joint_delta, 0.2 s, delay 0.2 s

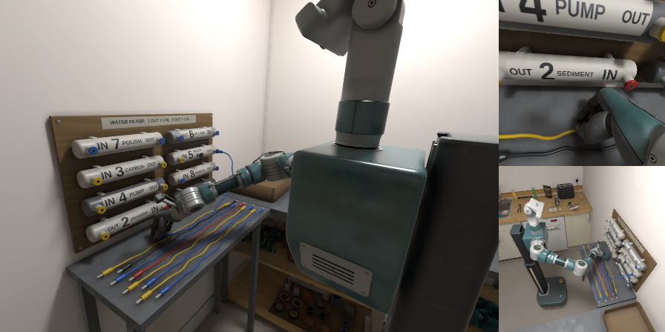R joints 76 23 -102 79 37 -42 109, 667 43 14, 10 47 -88, 97 -24 -2, 0, tips 15 37 123, 16 57 125, 7 44 73, -10 40 65, -21 39 59. Torso joints 693. Base. Camera -34 412 505, 58 -77 -27, -79 -61 5

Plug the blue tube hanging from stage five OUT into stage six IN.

R502508495508497503504513t500491501i498510501m500500500r500500501l500500501
